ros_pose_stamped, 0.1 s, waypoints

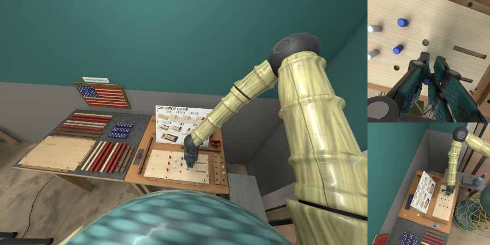R 494 29 931, 0 0 -100, 6 -100 0, 11. Base. Camera 130 13 1684, 69 11 -72, 16 -99 0
pose: {position: {x: 0.4940, y: 0.0286, z: 0.9309}, orientation: {x: 1.000, y: 0.028, z: -0.001, w: 0.001}}
gripper: {position: 0.0105}
base: {forward: 0.0000, left: 0.0000, turn_left: 0.000}

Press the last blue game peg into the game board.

pose: {position: {x: 0.4813, y: 0.0519, z: 0.9283}, orientation: {x: 1.000, y: 0.025, z: 0.000, w: -0.006}}
gripper: {position: 0.0000}
base: {forward: -0.0002, left: 0.0000, turn_left: 0.000}
